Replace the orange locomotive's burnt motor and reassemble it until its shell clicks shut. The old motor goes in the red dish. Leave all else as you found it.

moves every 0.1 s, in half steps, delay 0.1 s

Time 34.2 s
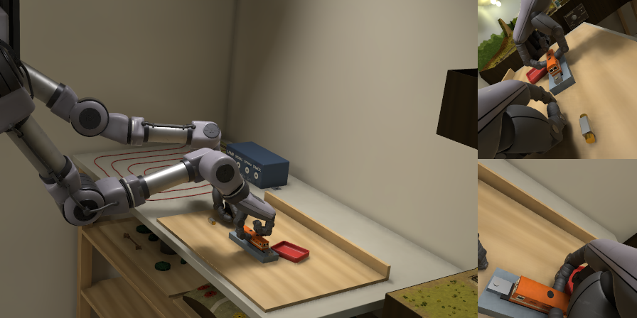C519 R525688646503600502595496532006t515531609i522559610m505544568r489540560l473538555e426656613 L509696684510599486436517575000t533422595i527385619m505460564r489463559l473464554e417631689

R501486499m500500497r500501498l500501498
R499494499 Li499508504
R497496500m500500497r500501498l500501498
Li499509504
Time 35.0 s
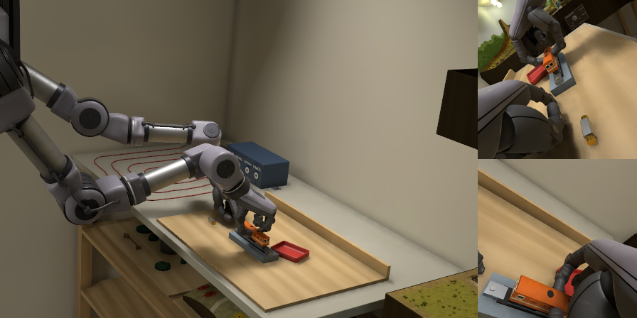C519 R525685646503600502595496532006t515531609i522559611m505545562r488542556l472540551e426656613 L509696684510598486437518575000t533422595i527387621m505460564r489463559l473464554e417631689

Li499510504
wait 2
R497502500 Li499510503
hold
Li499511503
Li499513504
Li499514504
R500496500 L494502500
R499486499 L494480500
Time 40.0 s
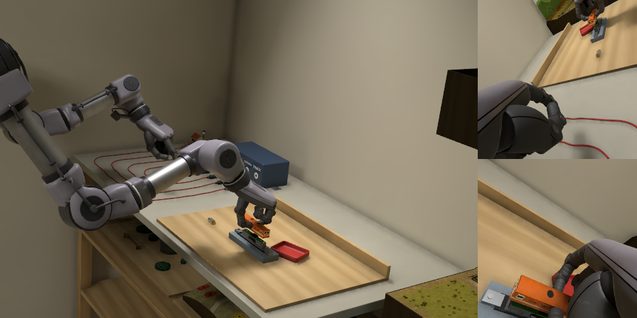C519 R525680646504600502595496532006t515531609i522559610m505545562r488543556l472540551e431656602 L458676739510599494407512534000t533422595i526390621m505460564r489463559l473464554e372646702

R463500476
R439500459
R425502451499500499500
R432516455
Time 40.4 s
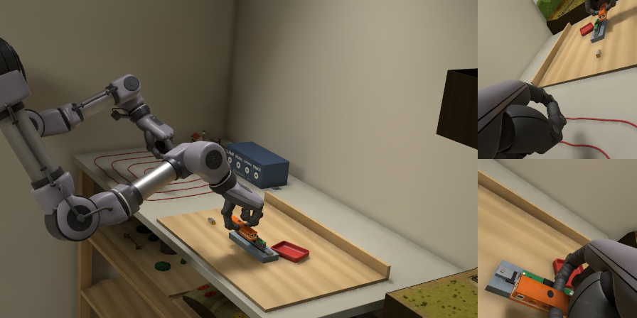C519 R515680640504600502595495532006t515531609i522559610m505545562r488543556l472540551e426659593 L458676739510599494407512534000t533422595i526390621m505460564r489463559l473464554e372646702

R448532467
R474546484
R493552493
R499542499
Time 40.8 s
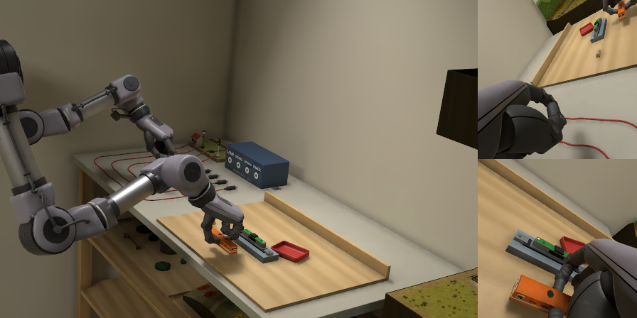C519 R506689634505600501595495532006t515531609i522559610m505545562r488543556l472540551e415662581 L458676739510599494407512534000t533422595i526390621m505460564r489463559l473464554e372646702

R500526500t504517492i499482488
R500512500t501506498i499493497
Rt500499500i500501500
hold
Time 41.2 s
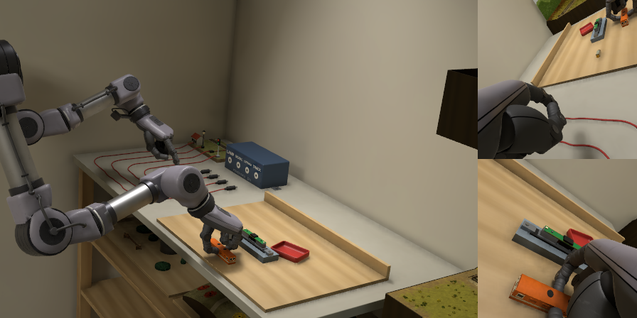C519 R506693634504600501595495532007t516530609i522559611m505545562r488543556l472540551e414663582 L458676739510599494407512534000t533422595i526390621m505460564r489463559l473464554e372646702

Rt500499500i500501500
Rt500499500i500501500
Rt500497500i500503500
Rt500493500i501508499m500499503r500499503l500499502
Rt500493499i501509499m500499506r500498506l500498505
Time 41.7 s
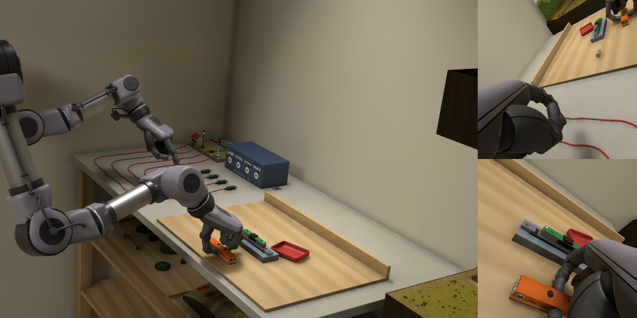C519 R506693634504600501595495532010t515528609i522562611m505545562r488543556l472540551e414663582 L458676739510599494407512534000t533422595i526390621m505460564r489463559l473464554e372646702

Rt500496499i501506499m500500507r500497507l501498505
Rt500500499i500502500m500500506r500498506l500499505
Rt500501500m500500506r500499504l500500504
hold
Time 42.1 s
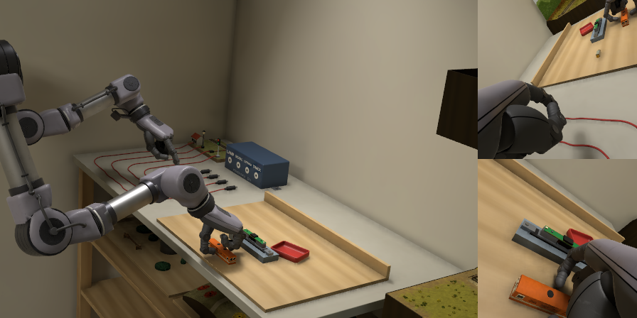C519 R506693634504600501595495532020t515522608i523570610m505544571r489540564l473538557e414663582 L458676739510599494407512534000t533422595i526390621m505460564r489463559l473464554e372646702

hold
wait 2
R501500501
hold
Rr500500501
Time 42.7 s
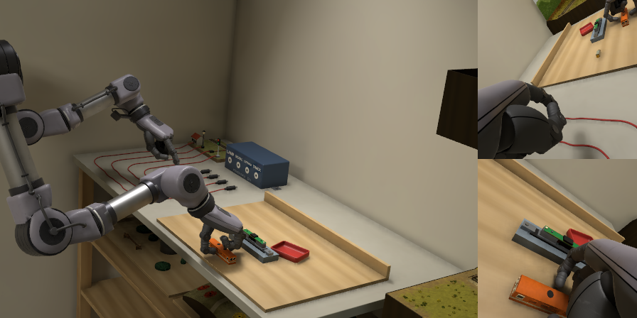C519 R506693634504600501595495532019t515523608i523570610m505544574r489540565l473538559e414663582 L458676739510599494407512534000t533422595i526390621m505460564r489463559l473464554e372646702

hold
hold
R500478500t500503500i500496500
R504456501t500505500i500495500
R526446511499498501500t500504500
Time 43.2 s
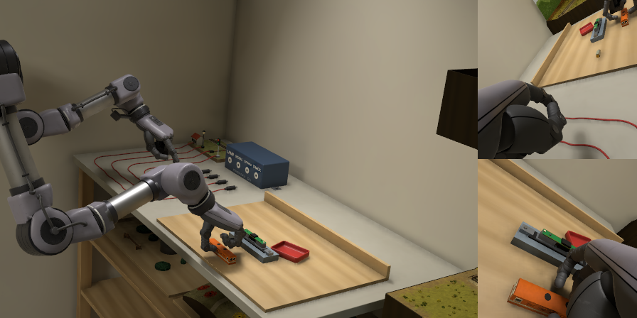C519 R506690634505600501595495532016t515524608i523568610m505544574r489540566l473538559e415662581 L458676739510599494407512534000t533422595i526390621m505460564r489463559l473464554e372646702

R549452524499496504500t500501499i500497498r500500499
R572468535499494504500t501507497i499492496m500500498r500500497l500500498
R582490539499492504500t500499500i500501500m500500501r500500499l500499500
R569500532499492504500t500500501i500500501m500500501r500500501
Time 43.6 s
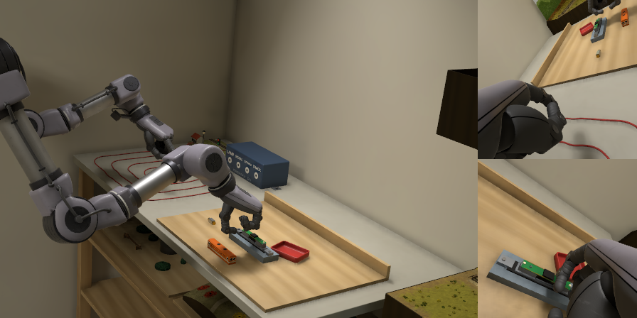C519 R518681639502600501594498535007t516530607i522561607m505544573r489540564l473538558e425659590 L458676739510599494407512534000t533422595i526390621m505460564r489463559l473464554e372646702

R549500524t499498502i500504502l500500501
R524500512499498501500
hold
hold
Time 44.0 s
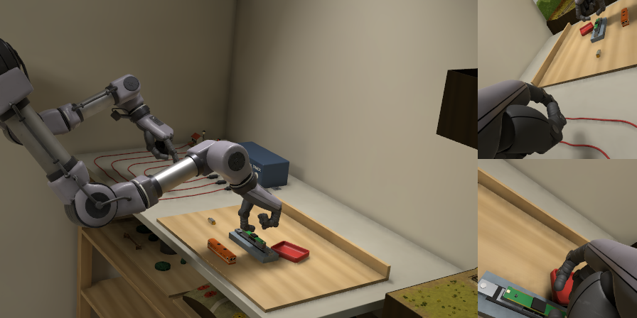C519 R527681644499600500592501538011t515528609i523565609m505544574r489540566l473538559e434654601 L458676739510599494407512534000t533422595i526390621m505460564r489463559l473464554e372646702

hold
R495512509
R491522516501500499500
R490526513
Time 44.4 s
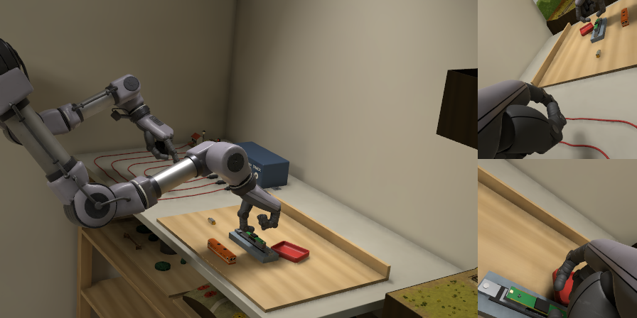C519 R526683645500600500592500538011t515528609i523565609m505544574r489540566l473538559e433654601 L458676739510599494407512534000t533422595i526390621m505460564r489463559l473464554e372646702

R496522504
R499512501
hold
R500500500
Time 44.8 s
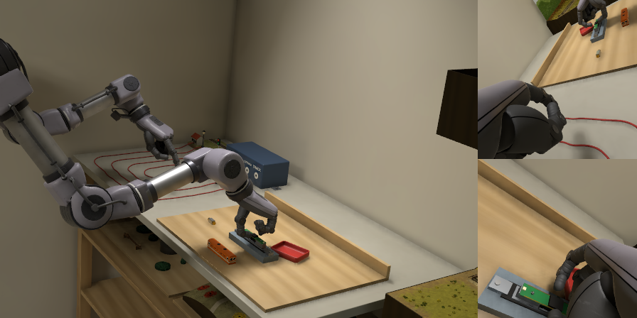C519 R525687646500600500592500538011t515528609i523565609m505544574r489540566l473538559e431656602 L458676739510599494407512534000t533422595i526390621m505460564r489463559l473464554e372646702

Rt500504499i500498500
Rt500507499i499495500
Rt500506500
Rt500503500i499495500
Rt500496500i499495500
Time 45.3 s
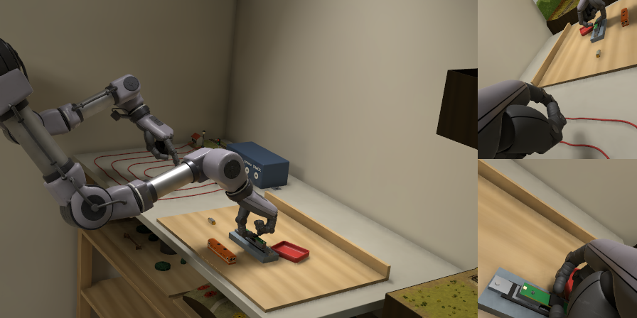C519 R525687646500600500592500538003t515534608i522560609m505544574r489540566l473538559e431656602 L458676739510599494407512534000t533422595i526390621m505460564r489463559l473464554e372646702

Ri499495500
Ri499495500
Ri499495500
Rt501502500i500499500
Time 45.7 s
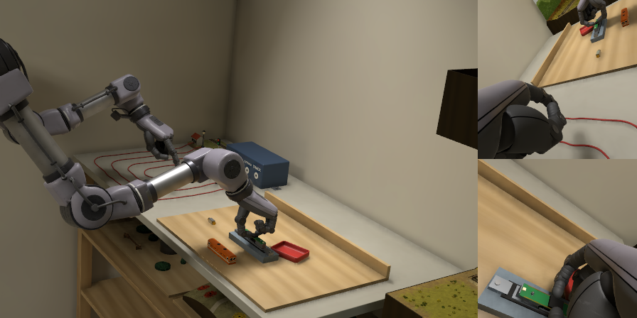C519 R525687646500600500592500538004t515530608i522555610m505544574r489540566l473538559e431656602 L458676739510599494407512534000t533422595i526390621m505460564r489463559l473464554e372646702

Rt501505499i500498498m500500499r500500499
Rt501507498i500496496m500500497r500500497l500500498
Rt501508498i500494496
Rt501505498i500495497m500500497r500500497l500500497
Rt501503499i500497498m500500497r500500497
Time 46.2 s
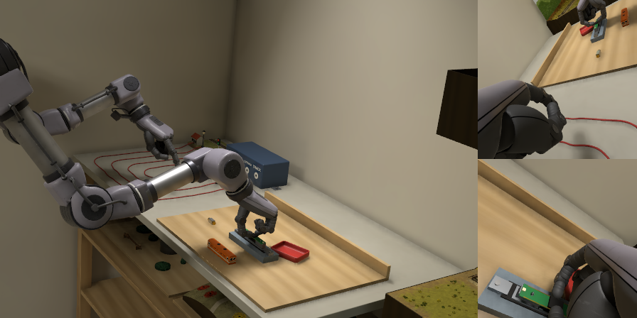C519 R525687646500600500592500538003t515532608i522555610m505544572r489540563l473538557e431656602 L458676739510599494407512534000t533422595i526390621m505460564r489463559l473464554e372646702

Rt500503499m500500497l500500498
R500500500m500500497r500501498l500501498
R500498500
R500494500
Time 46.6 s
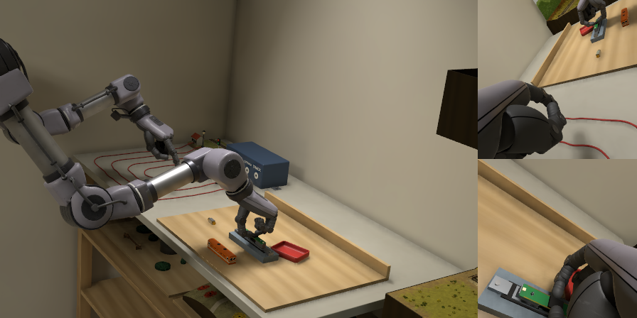C519 R525687646500600500592500538003t515532608i522555610m505544568r489540560l473538555e431656602 L458676739510599494407512534000t533422595i526390621m505460564r489463559l473464554e372646702

R500488500
R500484500t501503499i500497499
R500480500
hold
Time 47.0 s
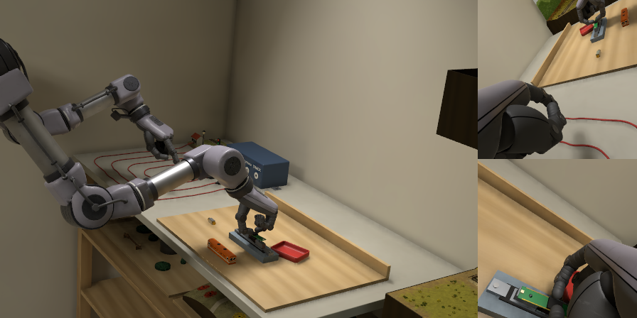C519 R525684646500600500592500538001t515533608i521554609m505544567r488541560l473539554e432655602 L458676739510599494407512534000t533422595i526390621m505460564r489463559l473464554e372646702

R500496500
hold
hold
R510494518
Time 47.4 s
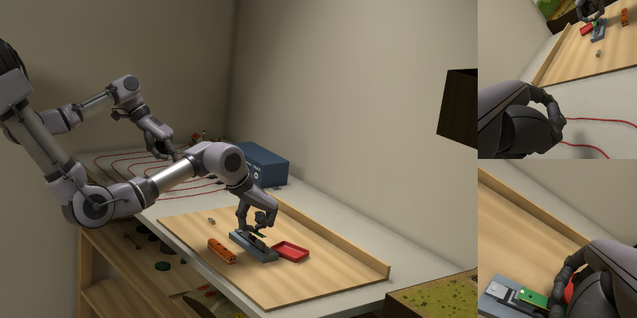C519 R525683646500600500592500538001t515533608i521554610m505544567r488541560l473539554e432655602 L458676739510599494407512534000t533422595i526390621m505460564r489463559l473464554e372646702

R521492539503500503500
R533492567506500505500
R540500580507500507500
R539514578506500505500t501504499i500497499
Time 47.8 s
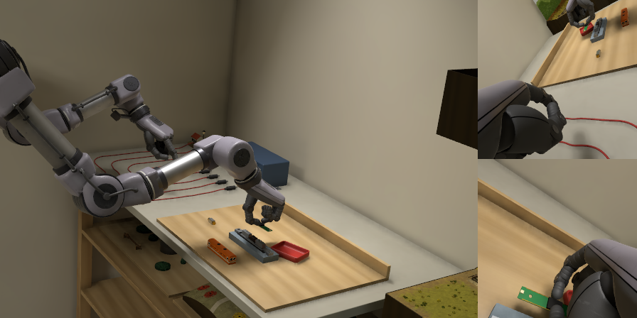C519 R532682659496600504592502538001t515533608i521554610m505544567r488541560l473539554e438649616 L458676739510599494407512534000t533422595i526390621m505460564r489463559l473464554e372646702

R531528563504500504500t501505498i500496498m500500499r500501499l500500499
R518544533i500495498m500501498r500501498l500501498
R506552511t501506498i500494497m500501497r500501498
R500544500t501507497r500501498l500501498
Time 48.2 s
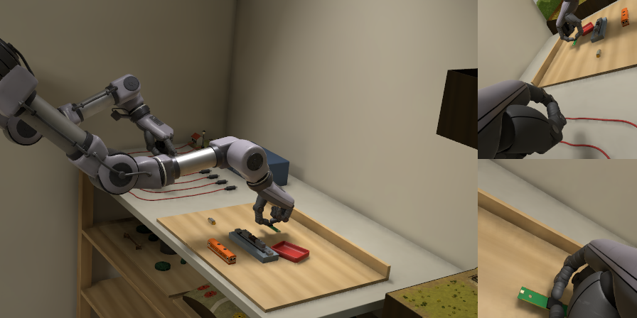C519 R536689668494600506592504539001t515533608i521554610m505544566r488542558l472539553e442643625 L458676739510599494407512534000t533422595i526390621m505460564r489463559l473464554e372646702

R499528499t501505498i500495497
R501512499t500502499i500498499m500500501r500500501l500500501
Rt500499500i500501500r500499501
R500500500
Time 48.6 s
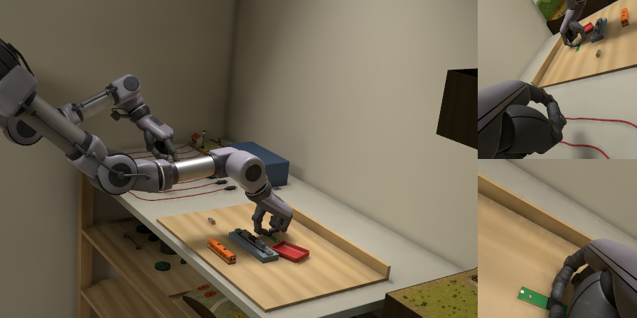C519 R536694667494600506592503538002t515533609i521554610m505545565r488543558l472540552e441643625 L458676739510599494407512534000t533422595i526390621m505460564r489463559l473464554e372646702

Rt500498500i500502500
Rt500497500i500506500m500499504r500499503l500499502
Rt501494500i501509500m500499505r500499505l500499504
Rt501494500i501509499m500500506r500499505l500499504
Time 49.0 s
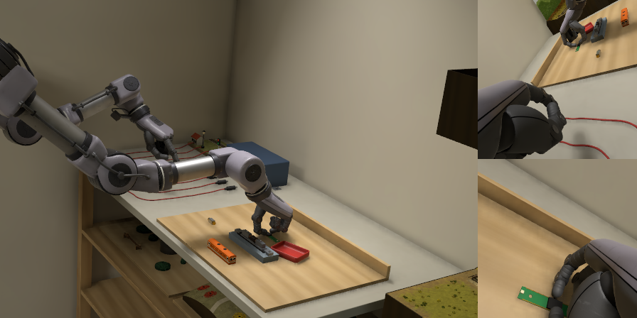C519 R536694667494600506592503538006t515530608i522558610m505544568r488541560l473539554e441643625 L458676739510599494407512534000t533422595i526390621m505460564r489463559l473464554e372646702

Rt500497500m500500505r500499504l500499504
Rt499500500i500502500r500499503
Rt500502500
Rm500500501
hold
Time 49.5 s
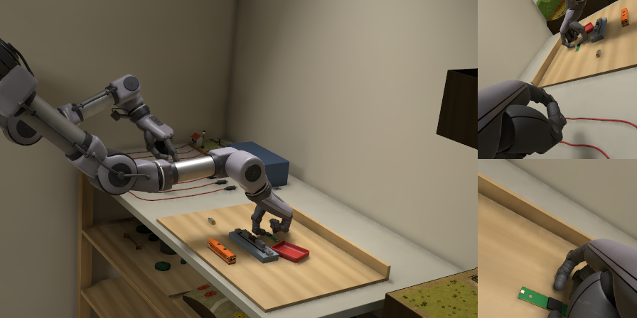C519 R536694667494600506592503538012t516528608i523565610m505544574r489540566l473538559e441643625 L458676739510599494407512534000t533422595i526390621m505460564r489463559l473464554e372646702

hold
R500482500i500499500
R499462499t500503499i500496499m500500499r500500499
R497446489t500501500i500499500m500500501r500500501
R491444475500502497500i500498499m500499500
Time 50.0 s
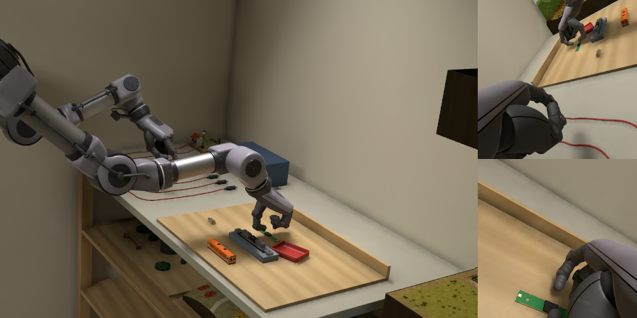C519 R536689667495600506592503538009t516529608i522563609m505544574r489540565l473538559e441644624 L458676739510599494407512534000t533422595i526390621m505460564r489463559l473464554e372646702

R480460448500506492500i500501500m500500501
R471486426498508490500
R467500416497510489500
R470502422498508487500
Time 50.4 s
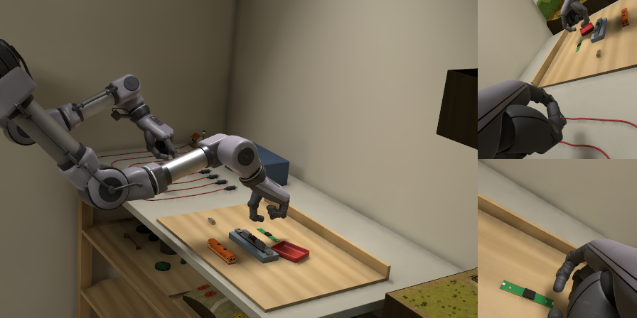C519 R531682655501600505594497534010t516529608i522563609m505544575r489540566l473538559e435653609 L458676739510599493407512534000t533422595i526390621m505460564r489463559l473464554e372646702

R476506441500506492500
R486508465501504496500
R495504485500502497500
hold
